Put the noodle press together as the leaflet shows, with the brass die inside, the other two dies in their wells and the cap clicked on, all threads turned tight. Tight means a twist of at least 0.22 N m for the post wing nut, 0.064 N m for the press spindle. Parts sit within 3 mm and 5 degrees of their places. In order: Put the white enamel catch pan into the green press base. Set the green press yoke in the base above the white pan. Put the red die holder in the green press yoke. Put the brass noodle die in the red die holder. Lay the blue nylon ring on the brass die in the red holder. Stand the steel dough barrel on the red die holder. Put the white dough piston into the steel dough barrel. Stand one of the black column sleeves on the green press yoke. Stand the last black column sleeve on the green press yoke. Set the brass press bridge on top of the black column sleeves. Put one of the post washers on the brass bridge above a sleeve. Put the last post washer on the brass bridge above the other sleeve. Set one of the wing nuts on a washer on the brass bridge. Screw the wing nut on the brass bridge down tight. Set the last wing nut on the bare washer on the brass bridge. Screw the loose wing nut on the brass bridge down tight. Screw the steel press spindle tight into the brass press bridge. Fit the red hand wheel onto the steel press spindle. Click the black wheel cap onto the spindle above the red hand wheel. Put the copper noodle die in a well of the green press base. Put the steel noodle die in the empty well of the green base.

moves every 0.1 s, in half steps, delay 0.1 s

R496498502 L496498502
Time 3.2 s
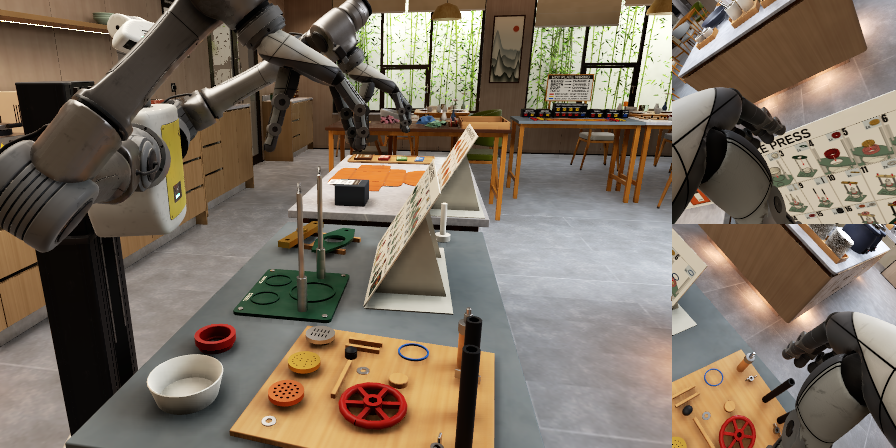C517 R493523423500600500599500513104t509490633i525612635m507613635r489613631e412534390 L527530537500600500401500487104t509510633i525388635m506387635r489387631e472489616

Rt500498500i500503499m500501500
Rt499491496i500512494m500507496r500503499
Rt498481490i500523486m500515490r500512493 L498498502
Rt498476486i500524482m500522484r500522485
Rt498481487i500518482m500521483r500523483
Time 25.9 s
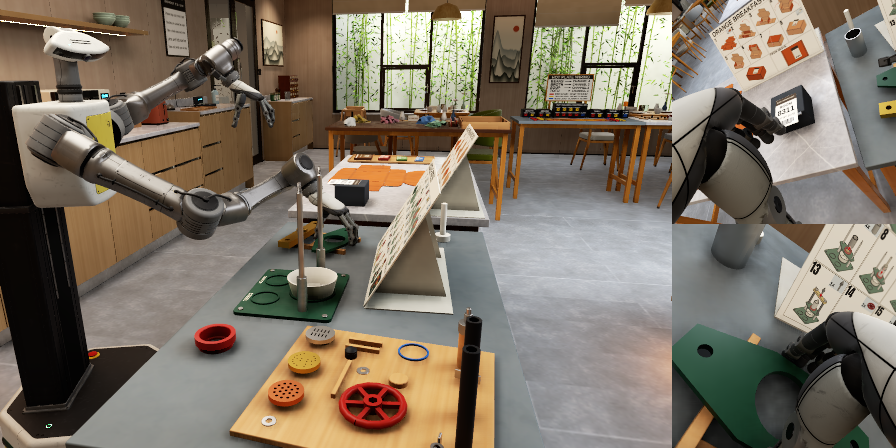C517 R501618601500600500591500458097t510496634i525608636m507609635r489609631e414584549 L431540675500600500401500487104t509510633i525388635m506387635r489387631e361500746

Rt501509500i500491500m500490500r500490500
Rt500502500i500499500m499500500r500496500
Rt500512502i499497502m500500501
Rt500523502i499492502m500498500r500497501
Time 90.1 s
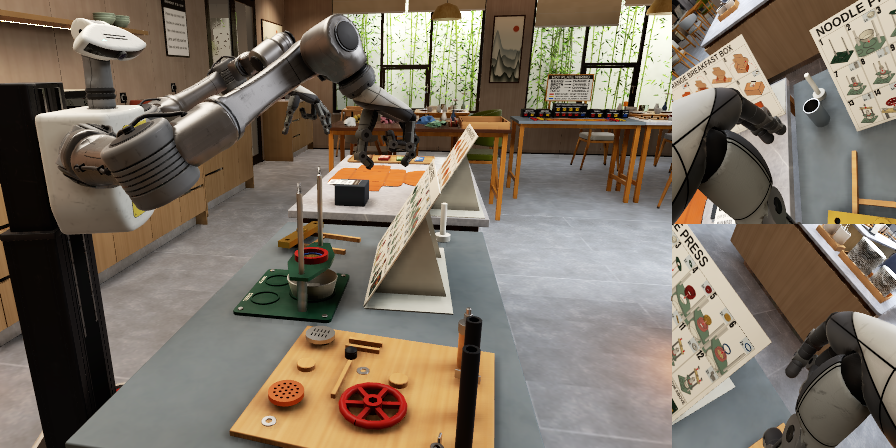C517 R533541472500600501595500530036t513515626i516586628m507547580r489544571e445530417 L488541616500600500401500487104t509510633i526388635m506387635r489457572e418501687

B547482500
B544483500
B538486500
B528489500
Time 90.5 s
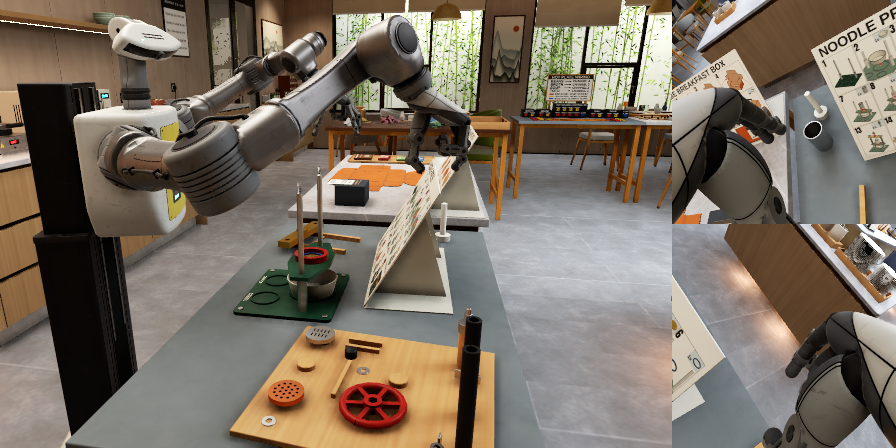C517 R553541467500600501595500530036t513515626i516586628m507547580r489544571e464530412 L508540611500600500401500487104t509510633i526388635m506387635r489457572e437501682

B516494500
hold
hold
hold
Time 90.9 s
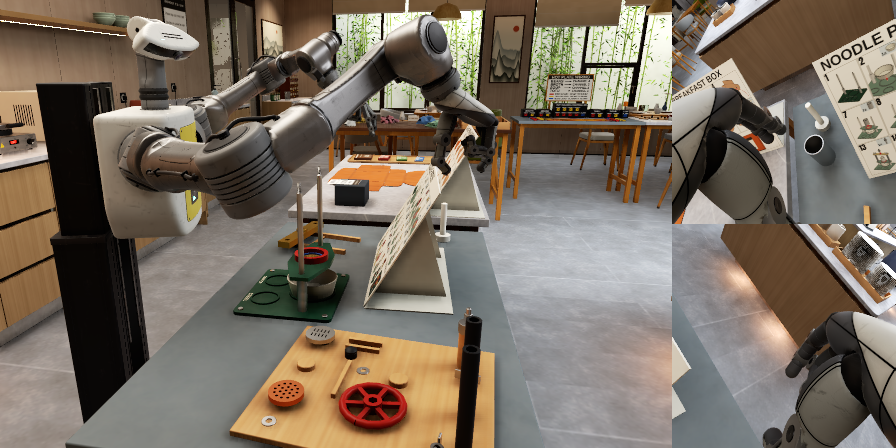C517 R557541466500600501595500530036t513515626i516586628m507547580r489544571e468530411 L512540610500600500401500487104t509510633i526388635m506387635r489457572e441501681

hold
hold
hold
hold
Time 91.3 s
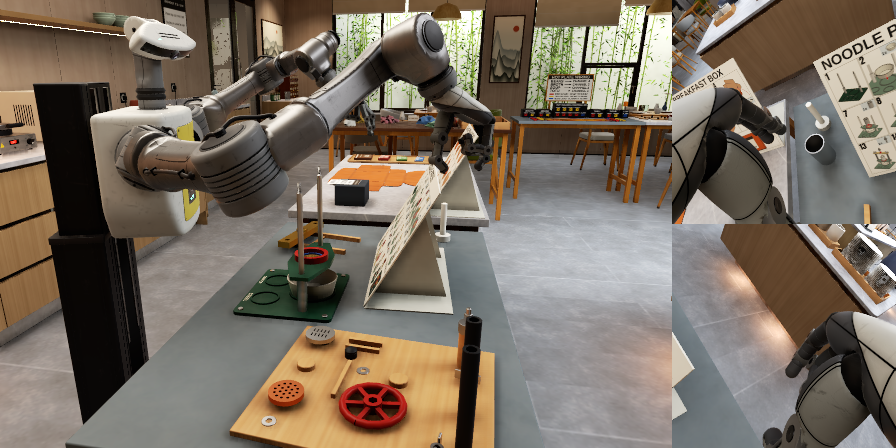C517 R557541466500600501595500530036t513515626i516586628m507547580r489544571e468530411 L512541610500600500401500487104t509510633i526388635m506387635r489457572e442501681

hold
hold
hold
L520520505t501495501i500504501m500503500
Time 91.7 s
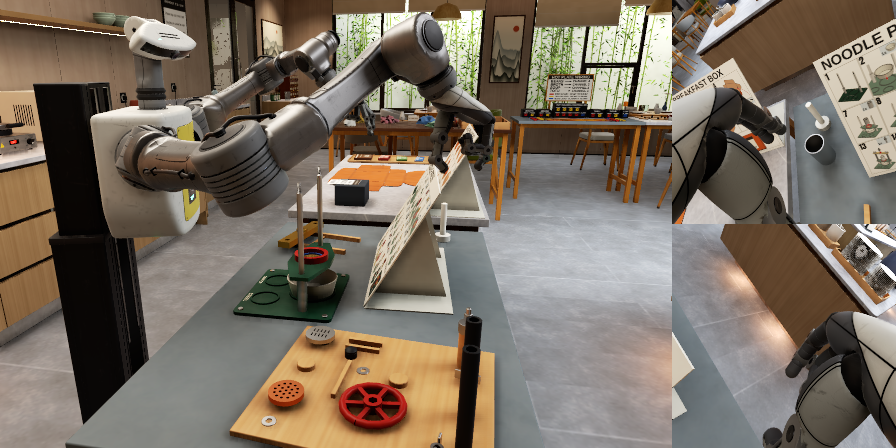C517 R556541466500600501595500530036t513515626i516586628m507547580r489544571e468530411 L512540610500600500401500487104t509510633i526388635m506387635r489457572e441501681

L541542511t501492501i500507501m500507500
L557560516t502490500i500510500m500510500
L568570519t502490500i500510500m500510500
L569574519t500498500i500505500m500501500
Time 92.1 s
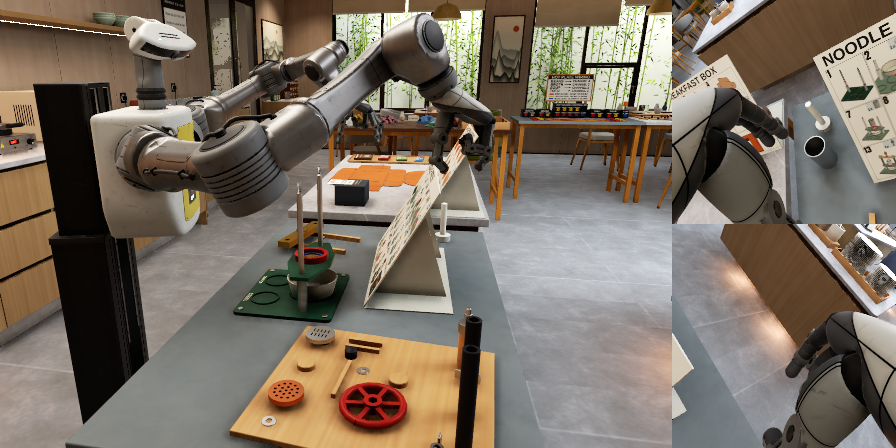C517 R557541466500600501595500530036t513515626i516586628m507547580r489544571e468530411 L524552613499600500401499488084t511499634i526399636m506398635r489457572e447508680

L569576519t500490501i500504501m500506500r500500499
L569576519t500499500i500499500m500502500r500499500
L569576517t500498499i500502499m500505500r500499500
L569578517t500501499i500501499r500500501
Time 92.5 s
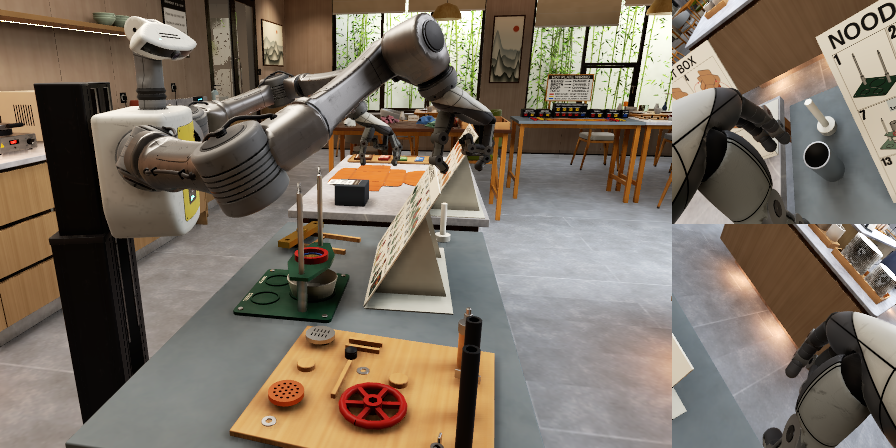C517 R557541466500600501595500530036t513515626i516586628m507547580r489544571e468530411 L539569616499600500401499488077t511495634i526402636m506402635r489456571e455517678

L569578515i500499500m500501500r500501500
L567578515i500501500m500501500
L561576514500498496500
L543562511
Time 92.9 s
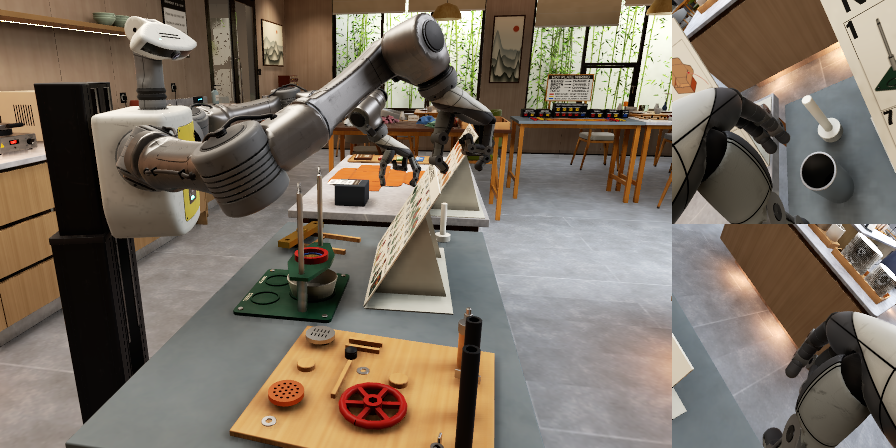C517 R557541466500600501595500530036t513515626i516586628m507547580r489544571e468530411 L554586619499600500401499487075t511494634i526403635m506403635r489457571e463527673

L523544506
L508522503500500498500
hold
hold
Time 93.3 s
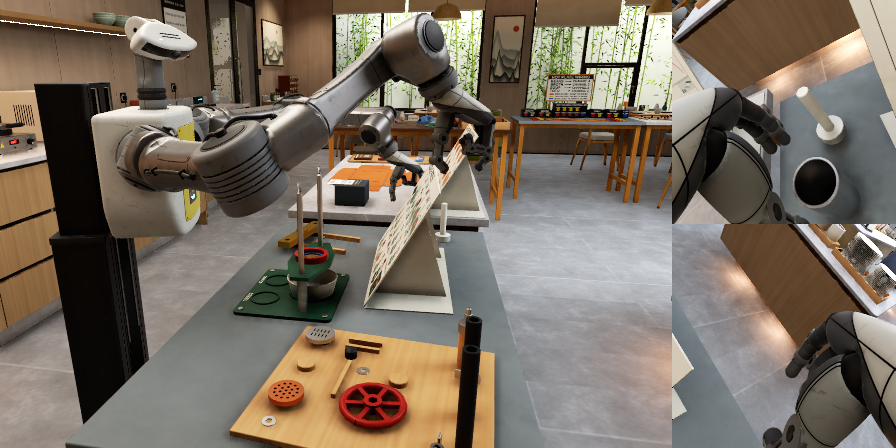C517 R557541466500600501595500530036t513515626i516586628m507547580r489544571e468530411 L557592620499600500401499487074t511494634i526404635m506404635r489457571e464530672

hold
hold
L499522490
L501546482
L499556486
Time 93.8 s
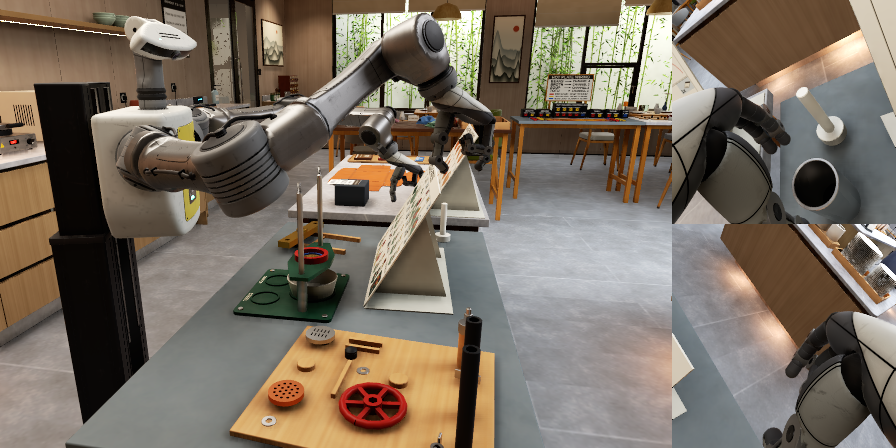C517 R556541466500600501595500530036t513515626i516586628m507547580r489544571e468530411 L558595618500600500401500487074t511494634i526404635m506404635r489457571e466533670

L498552494
L498540498
L498528500
L498512500e506504494
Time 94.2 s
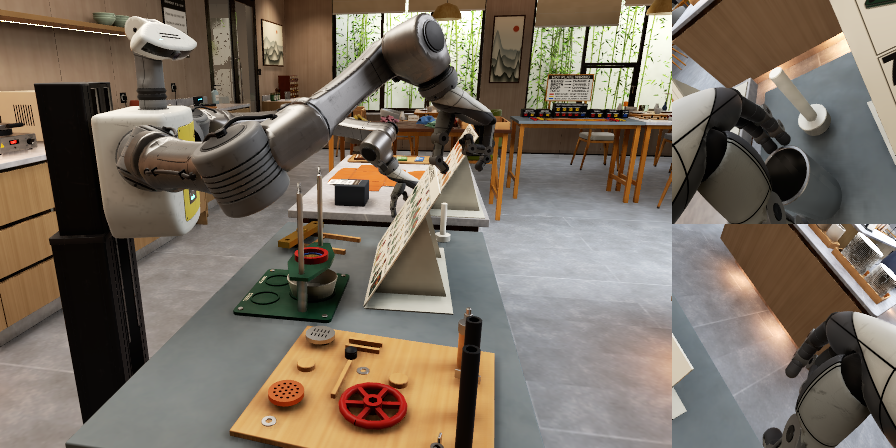C517 R557541466500600501595500530036t513515626i516586628m507547580r489544571e468530411 L558606617500600500401500487074t511494634i526404635m506404635r489457571e467537669

hold
hold
Lt500497500i500502500m500502500
Lt501494500i500505500m500505500
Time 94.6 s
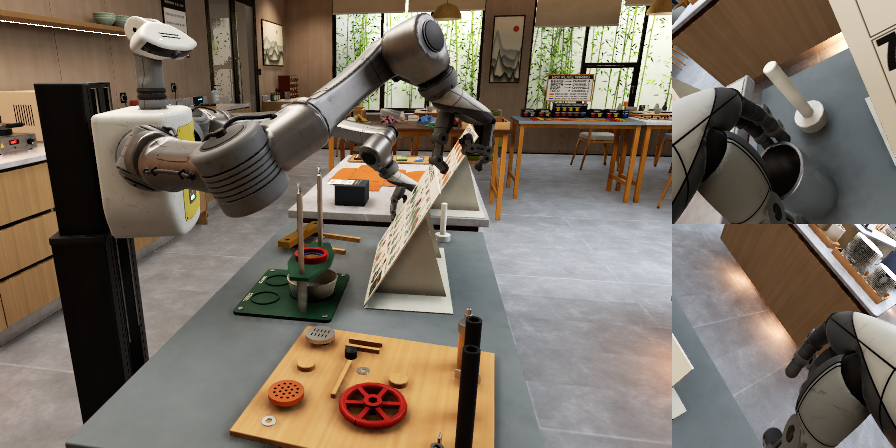C517 R557541466500600501595500530036t513515626i516586628m507547580r489544571e468530411 L558607617500600500401500487074t511494634i526404635m506404635r489457571e467537669

Li500505500
Lt501495500i500505500m500505500
Lt501495500i500505500m500505500
Li500505500m500505500
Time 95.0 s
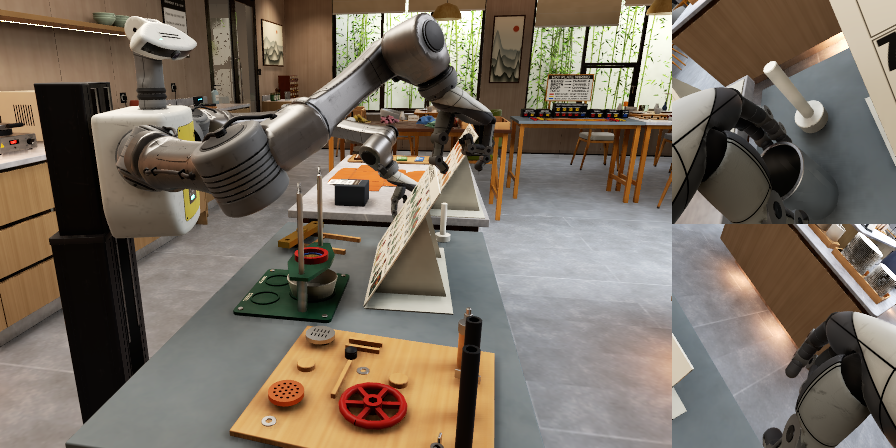C517 R557541466500600501595500530036t513515626i516586628m507547580r489544571e468530411 L558607617500600500401500487060t512487634i526411635m506411635r489457571e467537669

Lt501496500i500505500m500505500
Lt501496500i500505500m501505500
Li500505500m501505500
Lt500501500i500501500m500501500
Lt500492500i500503500m500504499r500500499
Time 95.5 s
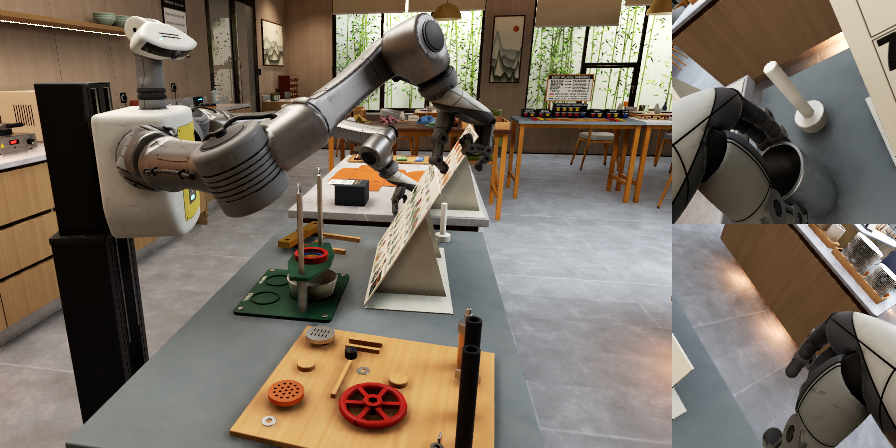C517 R557541466500600501595500530036t513515626i516586628m507547580r489544571e468530411 L558607617500600500401500487052t513484634i526416636m507416636r489457571e467537669

Lt501483498i499507499m499508498r500500497
Lt502476496i499511498m500511497
Lt502477496r500500497
Lt502476495i499513498m500513497r500500497
Lt502476495r500500497
Lt502476495r500500497
